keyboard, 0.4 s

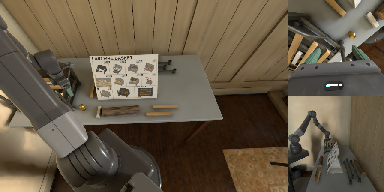R -470 655 483, -6 100 -6, 73 0 -69, 101. Base. Camera 809, 0 83 55, 100 0 0

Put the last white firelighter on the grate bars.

> d102 f21 s48 k1 e26 j3
